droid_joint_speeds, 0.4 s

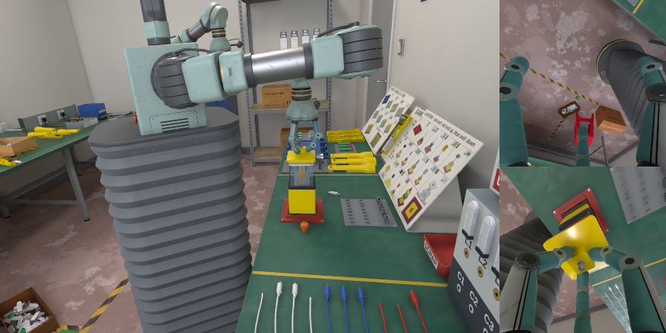R joints 96 31 -100 123 -119 99 -30, 392 -106 229, -1 -1 -100, 1 -100 1, 28, tips 0 -23 146, 15 9 146, -22 13 146. L joints 150 82 -116 116 -137 159 -92, 304 451 432, 0 0 -100, 50 -87 0, 142, tips 0 82 147, 71 -41 147, -71 -41 147. Torso joints 429. Base. Camera -35 -911 532, 28 89 -37, 94 -33 -8

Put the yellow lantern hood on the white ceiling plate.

[-0.03, 0.00, -0.02, 0.00, -0.03, -0.02, 0.01, 0.91, 0.000, 0.000, 0.000, 0.000, 0.000, 0.000, 0.000, 0.000, 0.000, 0.00, 0.00, 0.00, 0.00, 0.00, 0.00, 0.00, 0.00, 0.000, 0.000, 0.000, 0.000, 0.000, 0.000, 0.000, 0.000, 0.000, 0.000, 0.000, 0.000, 0.000]
